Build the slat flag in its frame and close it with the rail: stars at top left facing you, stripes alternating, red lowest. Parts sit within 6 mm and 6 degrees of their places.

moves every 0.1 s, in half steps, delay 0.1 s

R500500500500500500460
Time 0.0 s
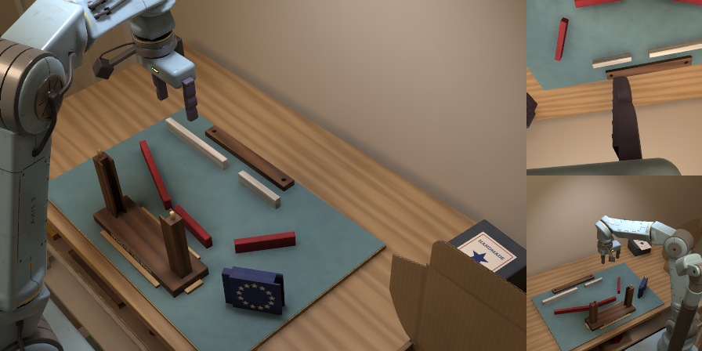C542 R445677498500600500434500576072e416615423

R499506502500506500460
R499514506500514500460
R496524510500522500464
R494532513500528500500
R493536515500534500500
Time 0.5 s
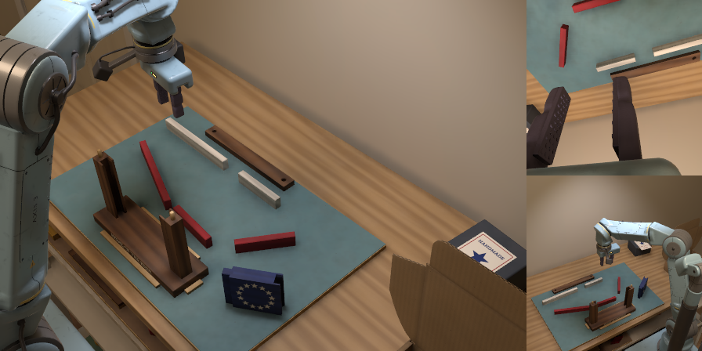C542 R444681500500600500445500583033e417616424

R493536515500536500500
R494538513500536500500
R493538515500536500500
R495536516500536500500
R495536516500534500500
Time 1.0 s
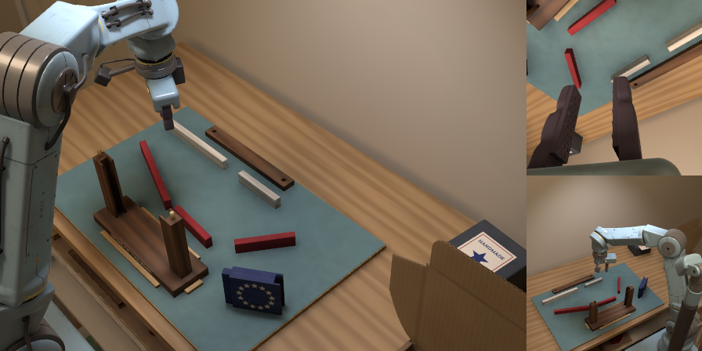C542 R442693504500600500479500598030e419618430

R494538513500534500500
R493538515500536500500
R493538515500536500500
R495538516500536500500
R493536515500536500500
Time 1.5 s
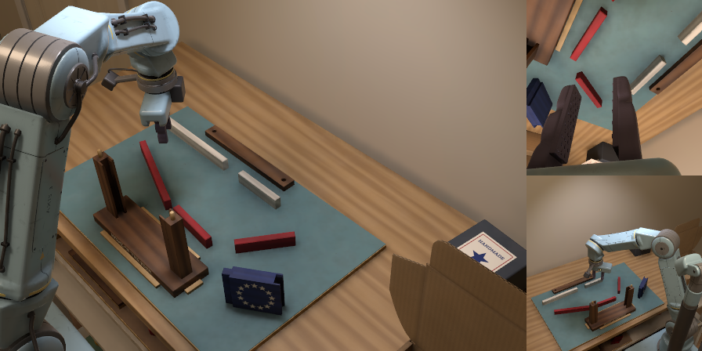C542 R441702508500600500509500600030e420620434

R495538516500536500500
R493538515501536498500
R494538513500536500500
R494536513502536501500
R495538516502536501500
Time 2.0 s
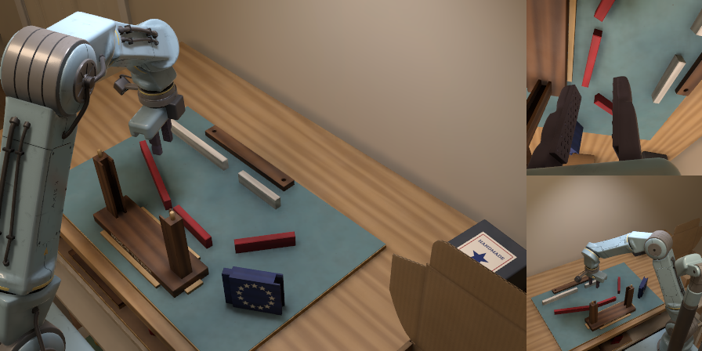C542 R439712512500600500543500590030e421623441

R493538515500536500500
R493536515500536500500
R493536515500536500500
R495536516500534500500e506516525
R495538516500534500500
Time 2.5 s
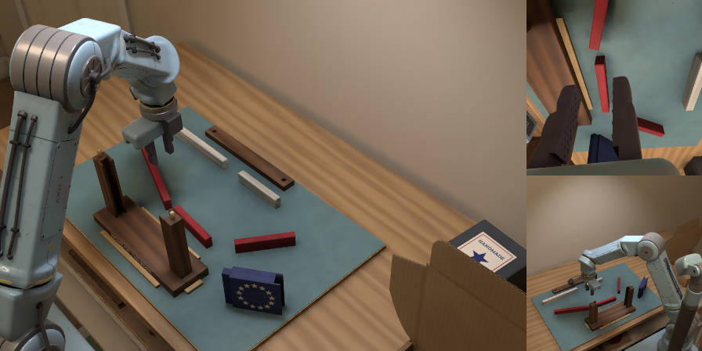C542 R437723516500600500571500571030e421627449

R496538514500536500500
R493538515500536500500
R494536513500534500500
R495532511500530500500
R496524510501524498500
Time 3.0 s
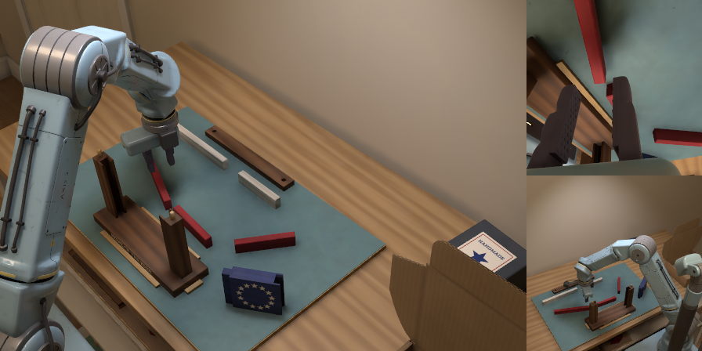C542 R436733520500600499590500544030e421632456

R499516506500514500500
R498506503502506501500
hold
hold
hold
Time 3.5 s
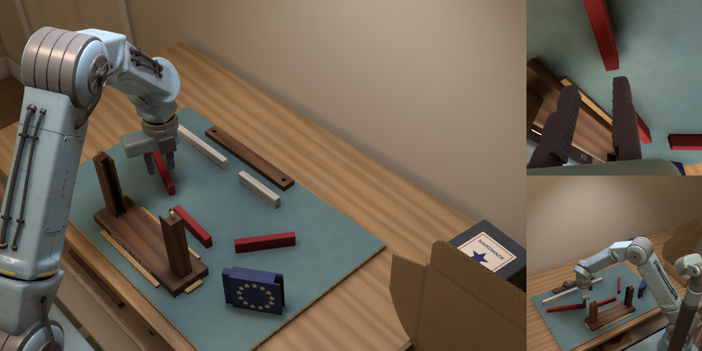C542 R436736521500600500594500535030e420634459

hold
R501500514
R504500533
R505502545
R505502550
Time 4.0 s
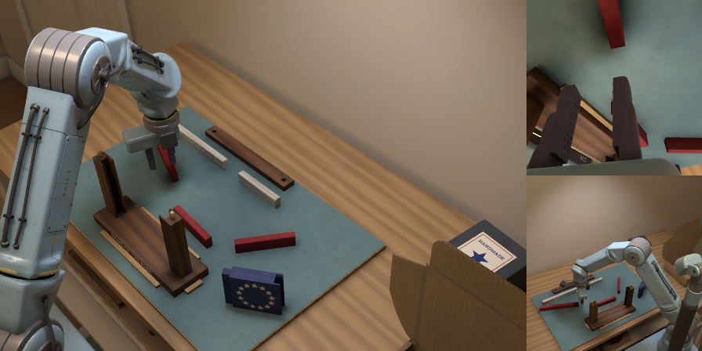C542 R436736526500600500594500535030e420635461

R504500547
R504500540498500499500
R504500521
hold
hold
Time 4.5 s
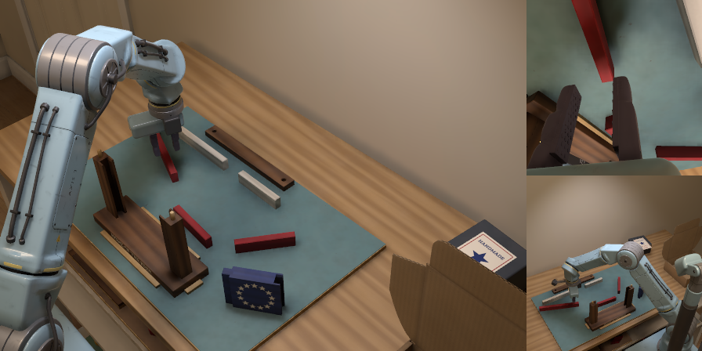C542 R437736536501600499594500535030e421642468

hold
R500500512
R502500524
R500502531
R499500528502500501500
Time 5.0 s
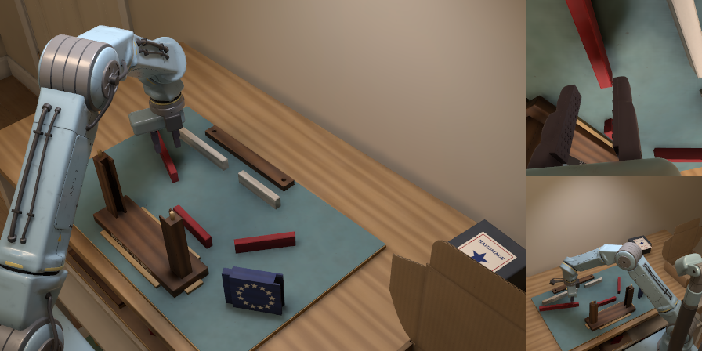C542 R437736539501600499594500535030e421643470

R500500516
R501500505
hold
hold
R488516509
R473532517
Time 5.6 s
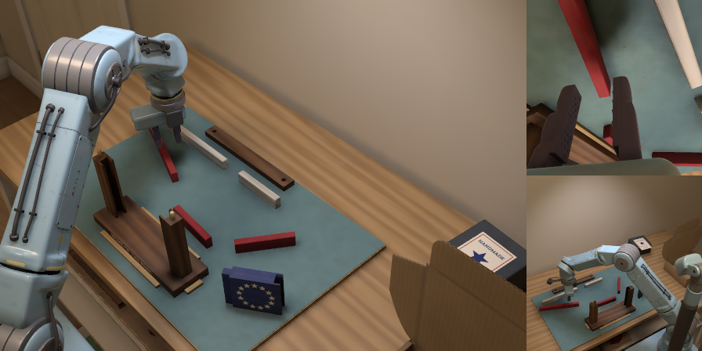C542 R437736542500600500594500535030e421646472

R473548517e497526524
R484552511e503528523
R492550505500498500500e505526519
R496538502500498500488
R497520498
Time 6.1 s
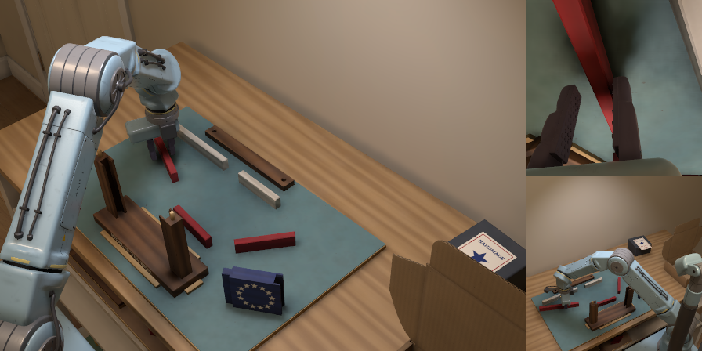C542 R432748545500600500594500535030e420652478

R497506498
hold
hold
R500500500500500500482
hold
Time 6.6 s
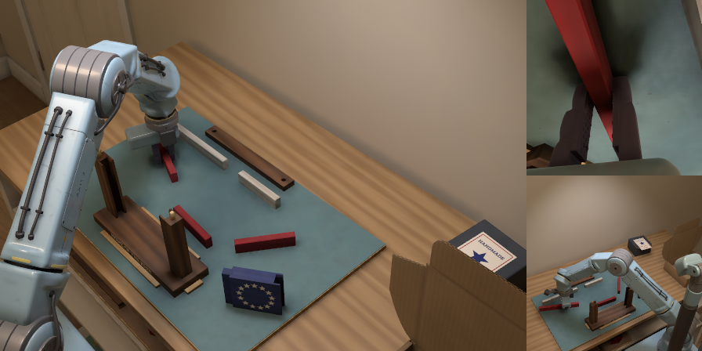C542 R432750545500600500593500536016e420653478

hold
hold
hold
hold
R499474497
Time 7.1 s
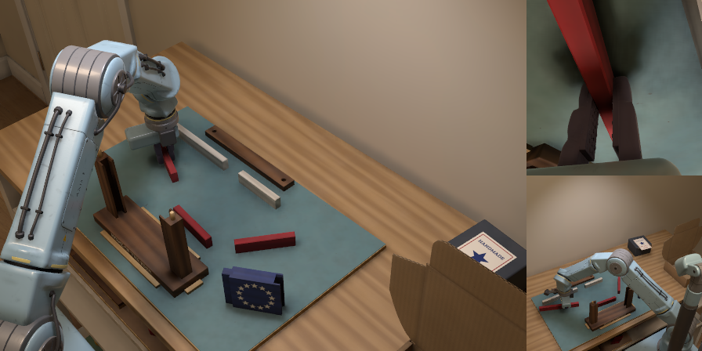C542 R432750545500600500593500536013e420653478

R501448491500498500500
R504434467500492500500
R507438443500490500500
R507436427502488501500
R509436421502486501500
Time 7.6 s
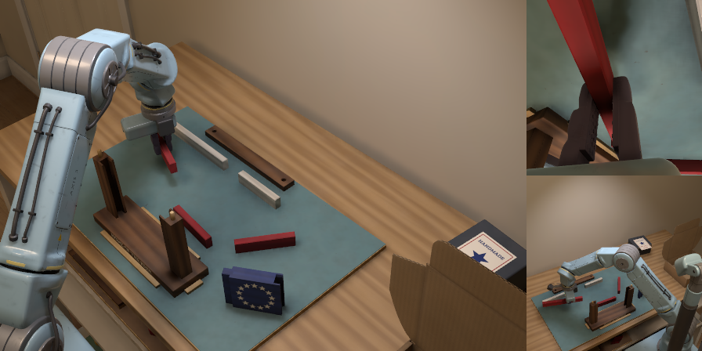C542 R433736536500600501591500541013e419639466

R510438415502486501500
R508442414500486500500
R509444412499486502500
R510448410501486503500
R511452409502486501500
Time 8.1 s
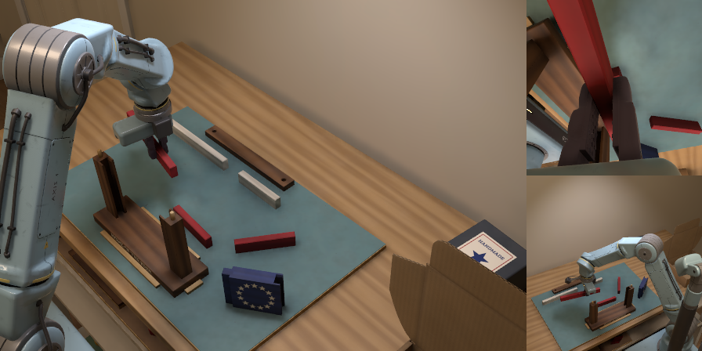C542 R435721515499600502585500552013e418626448

R510454407500486500500
R510458407499488502500
R510464410499488502500
R508470425500490500500
R507478446500492500500
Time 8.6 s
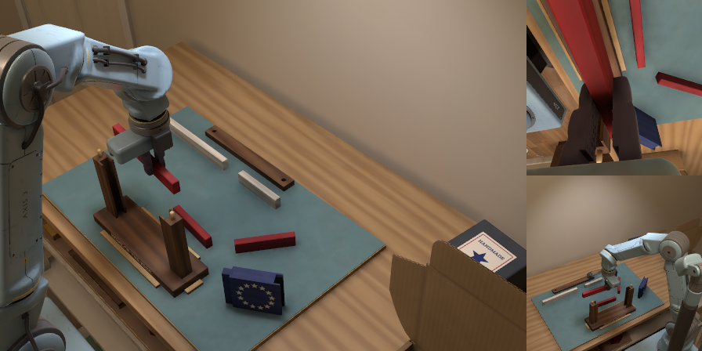C542 R437710490498600503578500562013e411615425

R504488470
hold
R500500500
hold
R498500499
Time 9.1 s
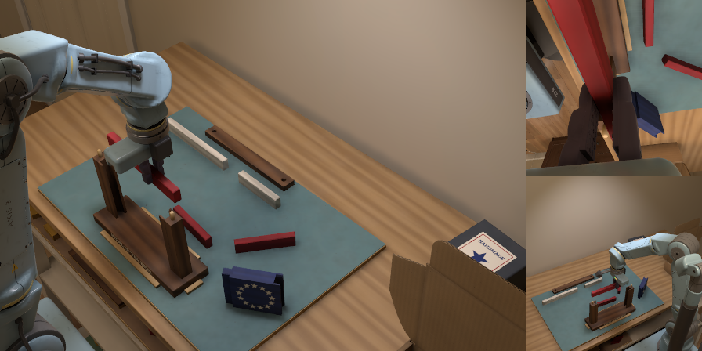C542 R438707482498600503576500565013e407613419

R487506490
R478510479502498501500
R479512480
R487514487
R494516494
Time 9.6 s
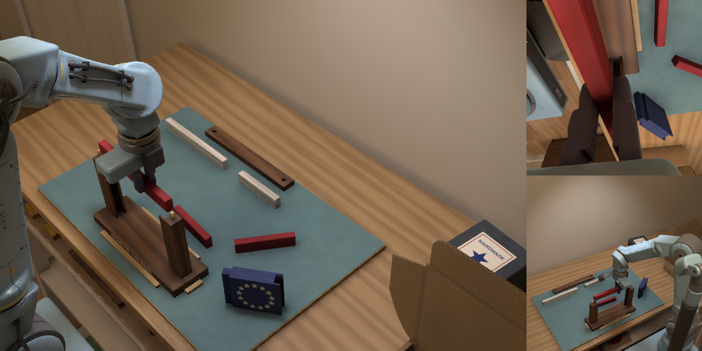C542 R434709479498600504575500566013e405612416

R500516496
R504518498498500499500
R503522499497500498500
R500536500497500498500
R500554500497500498500
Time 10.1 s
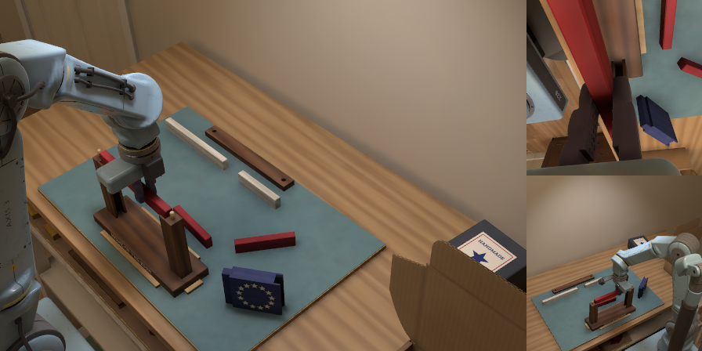C542 R434716478499600502575500566013e408613420

R500570500497500498500
R500578500e542520547
R500582500e544524550
R500580500e539526555
R497566501e529524548
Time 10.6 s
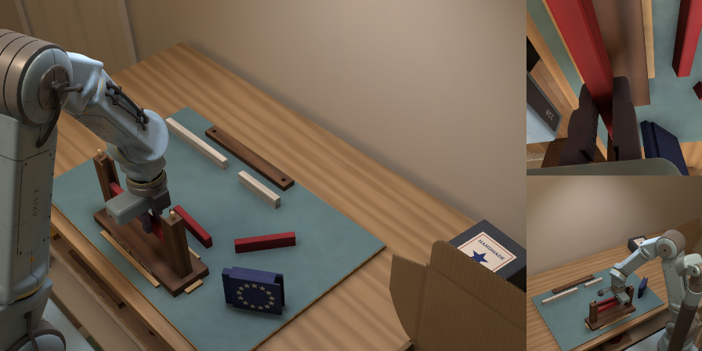C542 R434735478500600500575500566013e416618430

R500550500e522520537
R500532500e515514526
R500520500
R500510500
hold
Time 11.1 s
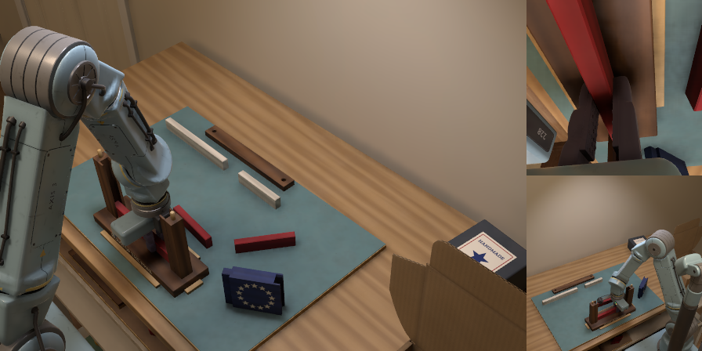C542 R434745478500600500575500566013e422623440

R500500500
hold
R500500500500500500510
hold
hold
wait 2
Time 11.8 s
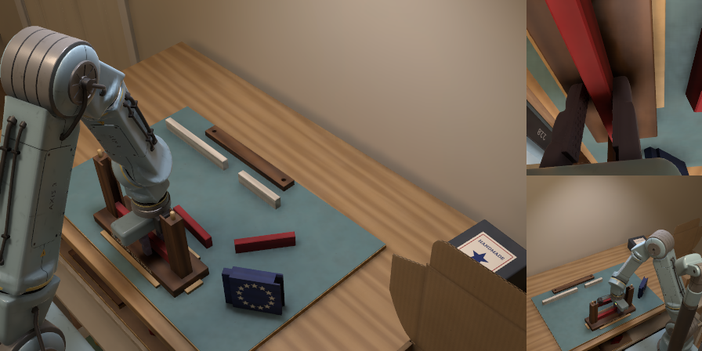C542 R434745478500600500575500566023e422623440

hold
R502478501
R504456505500500500507
R508452514
R510464530
R517480553
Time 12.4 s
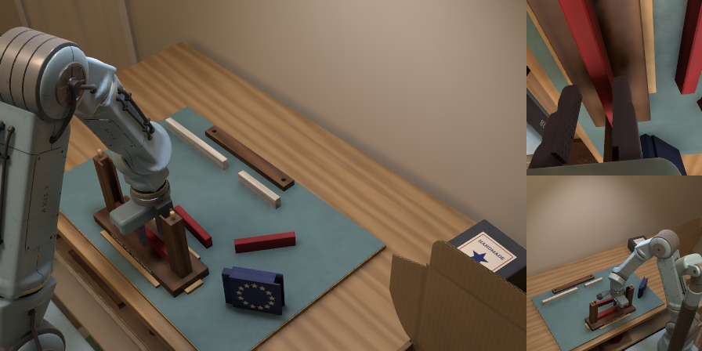C542 R435738480500600500575500566030e419620435

R524494576
R530502589
R531502594
R531500594
R532502597e528544554
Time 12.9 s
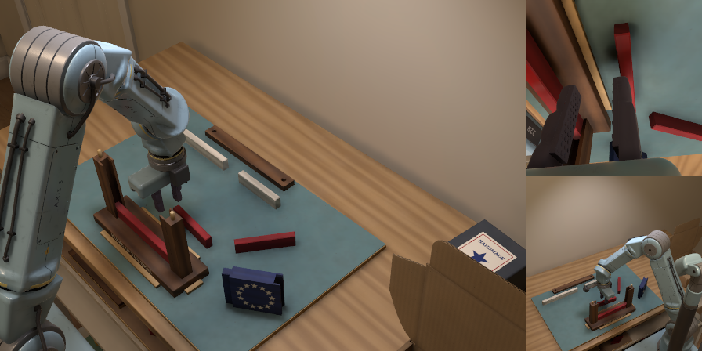C542 R442736500499600500575501566030e424626446

R530502596e528546554
R532500597e522550556
R530500596e518554558
R532502597e517560560
R531502594501500498500e514562558
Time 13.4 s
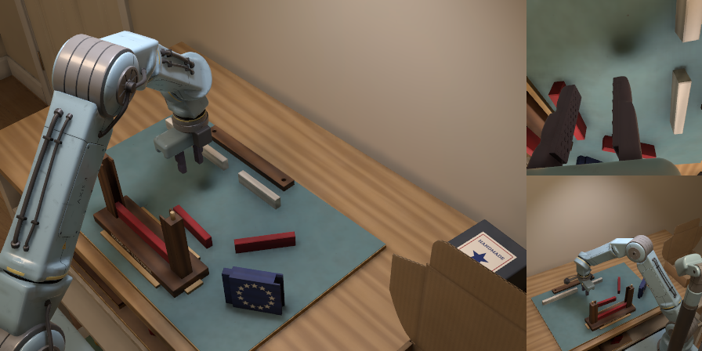C542 R451736529499600499575501566030e431643465

R529500586
R523500573
R518500555
R510500530
R504500509
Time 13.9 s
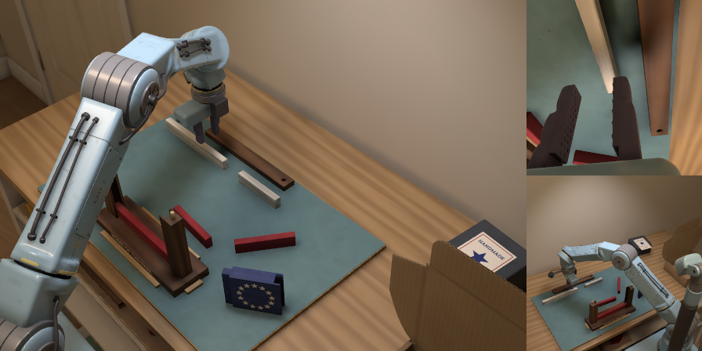C542 R458736548500600499575500566030e433656475

hold
hold
R485516505
R473534509
R475548510
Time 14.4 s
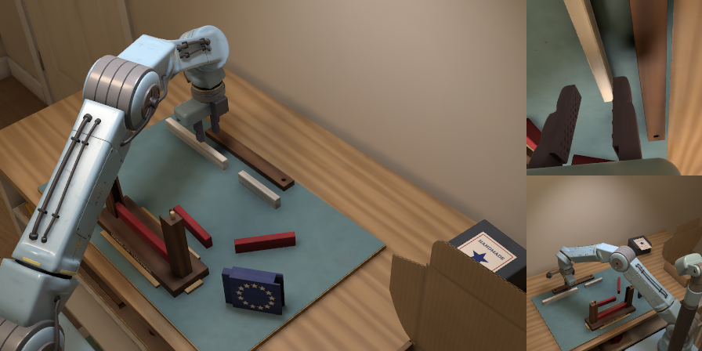C542 R455740550500600500575500566030e432658478

R484552507
R491548504
R496538500500500500488
R498520496
R498506496
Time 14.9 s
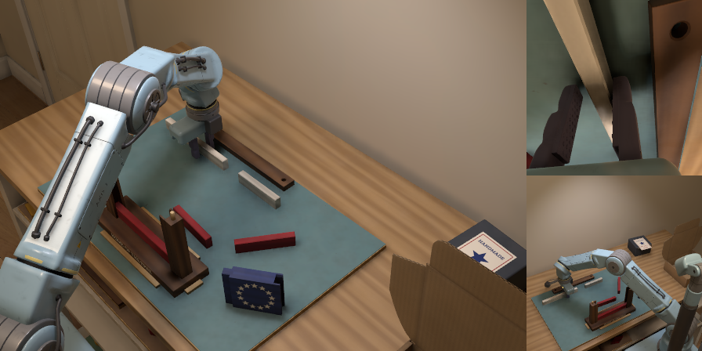C542 R453750551500600500575500566025e431663481

hold
hold
R500500500500500500482
hold
hold
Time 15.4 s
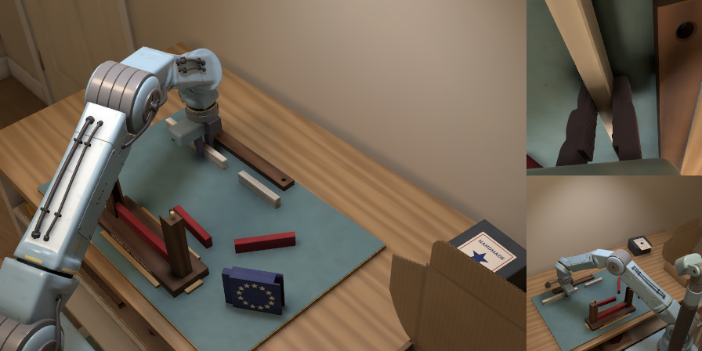C542 R452751550500600500575500566014e431663480

hold
hold
hold
R498472496
R497448486
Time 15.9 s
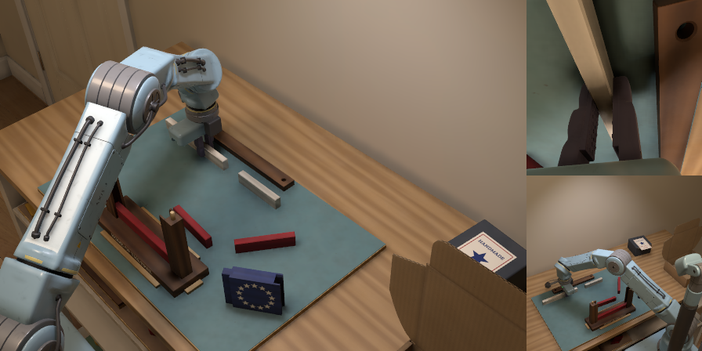C542 R452750550500600500575500566013e431662480

R492438460
R489446434502500501500e499424441
R482448414
R480448406501500503500
R480448403
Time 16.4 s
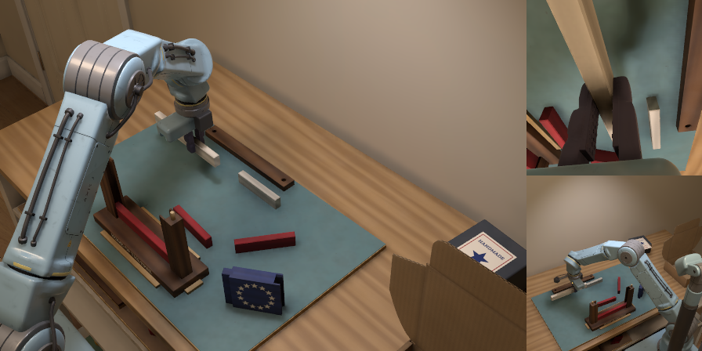C542 R449735535500600501575499566013e430645468

R481448401
R480448403
R481448404501500503500
R481448404
R480448403
